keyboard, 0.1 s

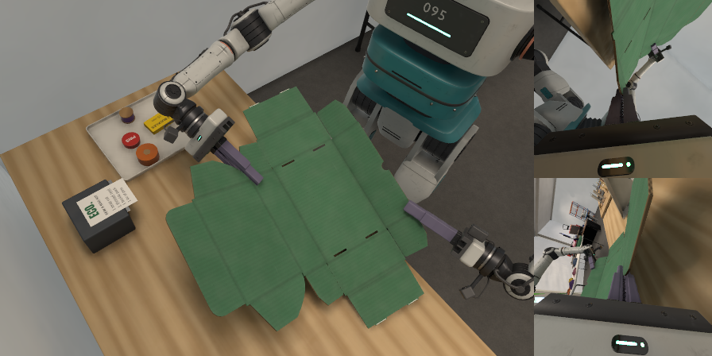R 7 817 511, 74 42 -53, -50 87 -1, 3. L 360 841 460, -75 4 66, -49 -71 -51, 3. Base. Camera 947, 3 85 53, 100 -4 0

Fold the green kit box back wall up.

R> d1 s3 k3 q2 j3 x2 L> a6 r2 s3 i2 e1 l5 x3
